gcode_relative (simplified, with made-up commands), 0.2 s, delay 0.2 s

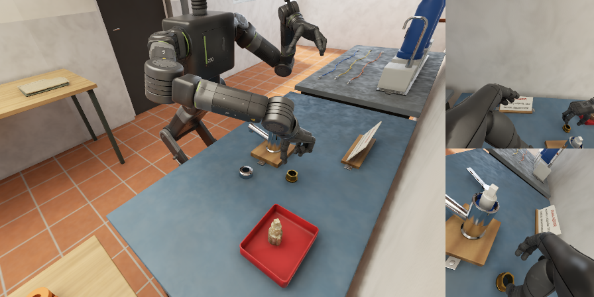R 560 -209 88, 0 1 -100, 24 97 1, 50, tips 15 14 124, 24 79 125, 7 79 125, -10 40 66, -22 39 59. L 422 126 322, 21 -71 -67, -98 -18 -11, 96, tips 15 12 123, 21 -106 124, 4 -106 125, -13 -107 122, -28 -104 102. Base. Camera 762 -755 546, -54 59 -60, 77 64 -7

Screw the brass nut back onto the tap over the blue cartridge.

T1 G91 G1 X0.5 Y-0.3 Z0.2 A0.0 B0.0 C0.0 S49.9
